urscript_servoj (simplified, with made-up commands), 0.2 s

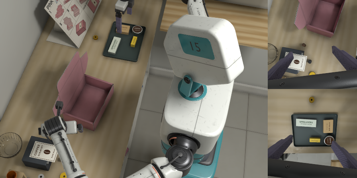R joints 109 66 -113 75 99 -87 10, 488 -500 1000, 0 1 -100, -7 -100 -1, 128. L joints 89 50 -83 96 97 -75 -20, 527 175 1019, 15 -34 -93, -91 -41 0, 128. Torso joints 407. Base. Camera 83 718 2399, 14 -51 -85, -95 -30 2
right: servoj([1.9056, 1.1547, -1.9709, 1.3026, 1.7301, -1.5146, 0.1829])
right: rq_move(1)
left: servoj([1.5463, 0.8645, -1.4519, 1.6738, 1.6933, -1.3126, -0.3482])
left: rq_move(0)
set_torso([0.407])
set_base([0.000, 0.000, 0.0000])

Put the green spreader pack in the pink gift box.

right: servoj([1.8861, 1.1519, -1.9735, 1.3471, 1.6921, -1.4698, 0.4153])
right: rq_move(80)
set_base([0.000, 0.000, 0.0001])
